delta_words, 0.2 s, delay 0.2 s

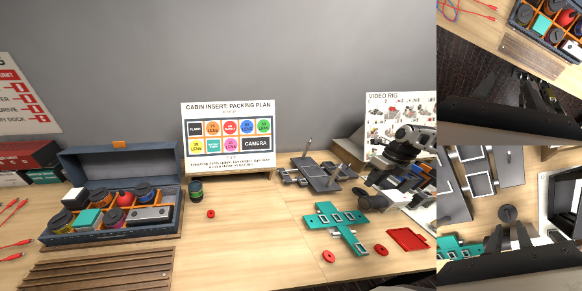R 591 431 378, 0 100 0, 99 0 16, 28. L -428 234 64, 0 100 0, 94 0 35, 62. Base. Head -20 34. Camera 507, 0 57 82, 100 0 0

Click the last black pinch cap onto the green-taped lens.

R left 1 down 4 away 2 tipaway 0 L right 0 B500500500
